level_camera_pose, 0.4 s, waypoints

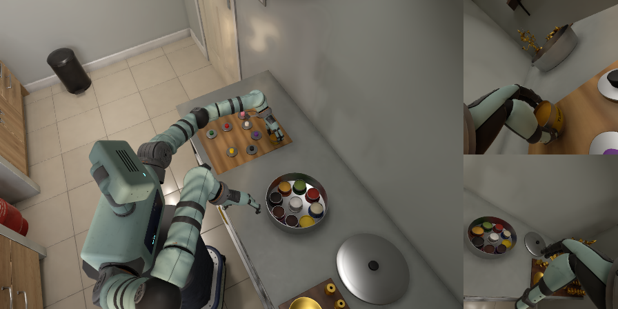R -53 865 392, 0 100 0, 100 0 -8, 81, tips 13 -10 103, 18 89 104, 3 90 105. L 95 1196 901, 14 97 -18, -62 23 75, 47, tips 13 -10 104, 18 -70 105, 3 -70 105. Base. Camera 1232, -8 82 56, 100 9 0
R487716348500600500600500492081t500500500i500500500m500500500 L524799475514597482438523575047t500500500i500500500m500500500 B500500500

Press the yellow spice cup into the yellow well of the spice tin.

L525792475514597483438523575032t501486498i499511499m500505499
